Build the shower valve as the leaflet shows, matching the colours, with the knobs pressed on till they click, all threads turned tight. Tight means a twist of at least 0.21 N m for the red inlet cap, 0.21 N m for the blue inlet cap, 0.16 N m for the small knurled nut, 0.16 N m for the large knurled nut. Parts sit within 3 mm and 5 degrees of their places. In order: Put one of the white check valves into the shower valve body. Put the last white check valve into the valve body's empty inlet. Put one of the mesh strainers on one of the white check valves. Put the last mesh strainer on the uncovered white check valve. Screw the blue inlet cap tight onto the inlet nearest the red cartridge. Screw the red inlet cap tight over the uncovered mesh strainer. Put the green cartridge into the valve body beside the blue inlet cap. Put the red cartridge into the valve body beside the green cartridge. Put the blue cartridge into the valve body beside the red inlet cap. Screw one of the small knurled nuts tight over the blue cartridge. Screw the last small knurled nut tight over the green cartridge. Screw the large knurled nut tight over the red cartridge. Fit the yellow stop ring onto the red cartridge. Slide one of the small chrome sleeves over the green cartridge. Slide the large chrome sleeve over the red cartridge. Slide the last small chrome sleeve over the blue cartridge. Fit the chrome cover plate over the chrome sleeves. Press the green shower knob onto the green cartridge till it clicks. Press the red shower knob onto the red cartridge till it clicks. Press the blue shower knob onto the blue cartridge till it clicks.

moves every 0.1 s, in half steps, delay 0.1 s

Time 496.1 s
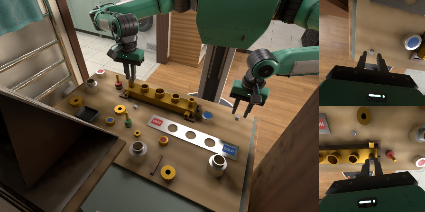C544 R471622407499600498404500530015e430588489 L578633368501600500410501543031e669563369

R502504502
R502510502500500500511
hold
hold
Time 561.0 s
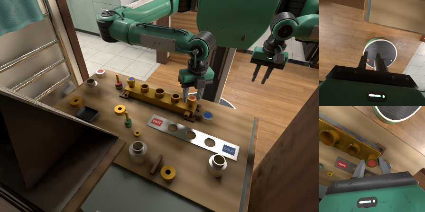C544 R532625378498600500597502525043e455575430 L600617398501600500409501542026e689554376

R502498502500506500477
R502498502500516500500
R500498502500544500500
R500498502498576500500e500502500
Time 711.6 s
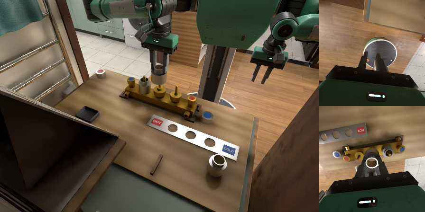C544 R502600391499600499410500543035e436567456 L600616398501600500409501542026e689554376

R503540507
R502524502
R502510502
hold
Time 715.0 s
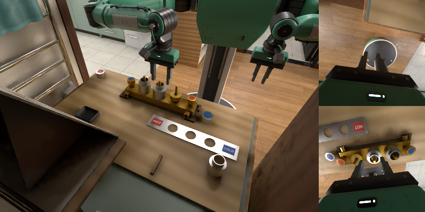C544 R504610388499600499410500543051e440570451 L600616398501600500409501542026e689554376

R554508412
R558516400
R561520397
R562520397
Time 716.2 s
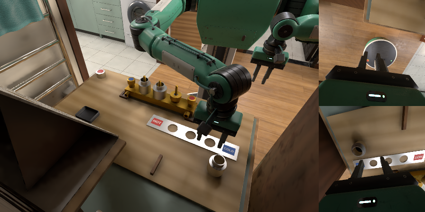C544 R542621324500600502410499543051e498571404 L601617398501600500409501542026e689554376

R518506465
R510504479
hold
R498500500
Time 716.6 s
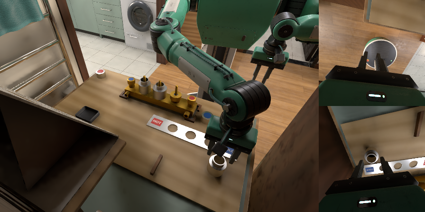C544 R546623316500600501410499543051e507571402 L601617398501600500409501542026e689554376

hold
hold
R499498504
hold
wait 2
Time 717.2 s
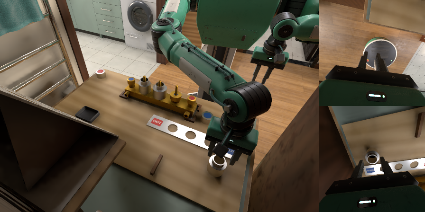C544 R546623316500600500410500543051e507571402 L601617398501600500409501542026e689554376

hold
R497498504
hold
R497498504
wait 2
R499512506
R499526506
R499526506
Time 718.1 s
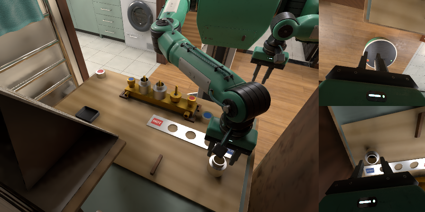C544 R546625317500600501410499543051e506573402 L601617398501600500409501542026e689554376

R499516504
R497508504
hold
hold
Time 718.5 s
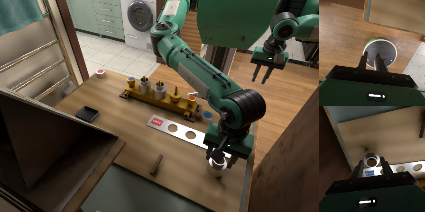C544 R546629317500600500410500543051e506574402 L601617398501600500409501542026e689554376

R500498502500500500475
hold
R499498504
hold
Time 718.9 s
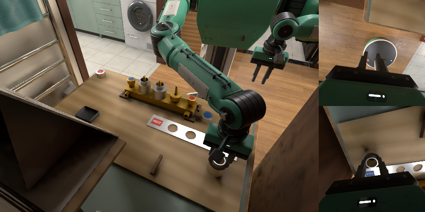C544 R546629317500600501410499543035e507574402 L601617398501600500409501542026e689554376

hold
hold
R497482508
R493466517
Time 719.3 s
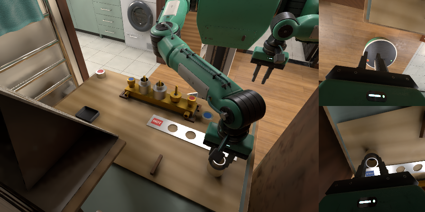C544 R546628317500600501410499543035e506574402 L601617398501600500409501542026e689554376

R482454544e443484512
R472450570e413486523
R460450590e399486533
R458452600
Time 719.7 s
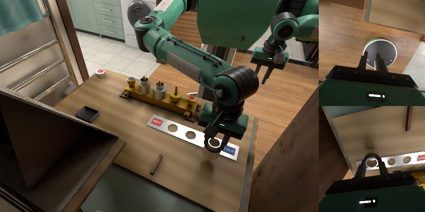C544 R540618330499600499410500543035e487570408 L600617398501600500409501542026e689554376

R458452604
R457452606
R459454607502500500500
R457454606
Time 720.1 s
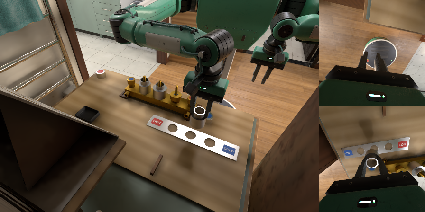C544 R531608353499600499410500543035e466569420 L600617398501600500409501542026e690554376

R458452602e429472557
R460456601e434452562
R464464593e443466559
R470478580500500500500e452488555
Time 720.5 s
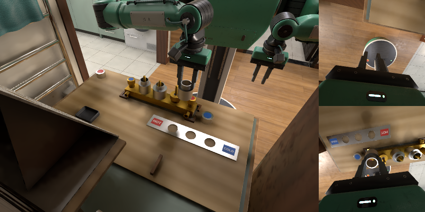C544 R522599374499600499410500543035e451562434 L600617398501600500409501542026e689555376

R477498563
R482518546
R489534529
R496544513
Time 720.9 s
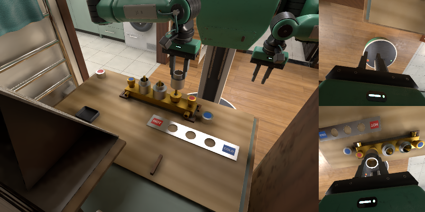C544 R518602385499600499410500543035e445564442 L600616398501600500409501542026e690555376

R499538506
R502522502
R502508502
hold
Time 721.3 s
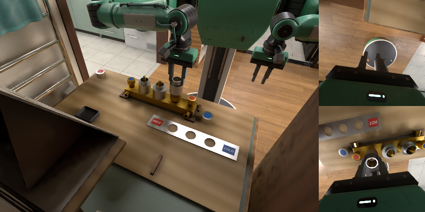C544 R518608385499600499410500543035e445567442 L600617398501600500409501542026e689555376

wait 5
R502498500
hold
hold
hold
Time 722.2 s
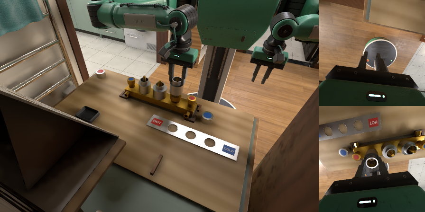C544 R518608385499600499410500543035e445567442 L600617398501600500409501542026e689555376

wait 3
R502508502
R501518504
R501516504
R502510502
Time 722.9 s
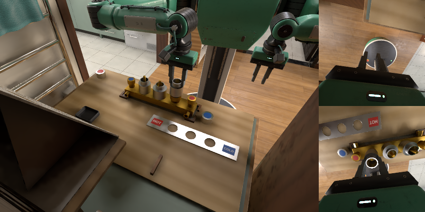C544 R518611385499600499410500543035e444568443 L600617398501600500409501542026e689555376

R502508500
R500506500
R500502502
hold
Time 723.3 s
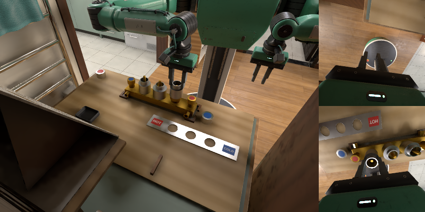C544 R518613385499600499410500543035e444569443 L600617398501600500409501542026e689555376

hold
hold
R500516502
R500532502
R500534502
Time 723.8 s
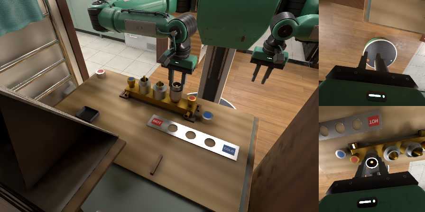C544 R518617385499600499410500543035e444571443 L600617398501600500409501542026e689555376

R502524500500500500511
R502510500
R502502502
hold
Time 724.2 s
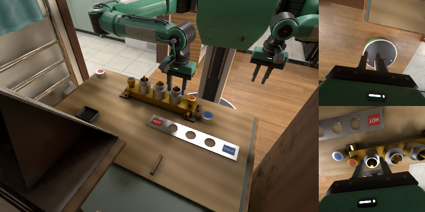C544 R518620385499600500410500543046e444573443 L600617398501600500409501542026e689555376

hold
hold
R500478502
R500458498500496500529e503476494
R507448481500480500500
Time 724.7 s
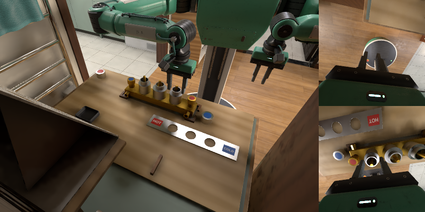C544 R518616385499600500409500542049e445570443 L600616398501600500409501542026e689554376

R515452460500460500500
R523474435500440500500
R529498414498426500500
R532534410500422500500
